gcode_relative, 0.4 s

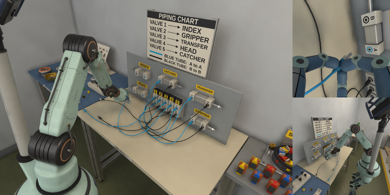R 541 254 96, 68 15 -72, 61 -67 43, 7, tips 0 -13 133, 7 4 129, -12 9 132. Base. Camera -125 -561 799, 61 58 -55, 69 -72 0

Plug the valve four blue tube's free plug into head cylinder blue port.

G91 G1 X59.0 Y-19.6 Z-8.1 A3.6 B2.1 C-14.6 S0.0
M100 (index) 1.0 0.7 1.4
M100 (middle) 1.0 -1.0 -0.9
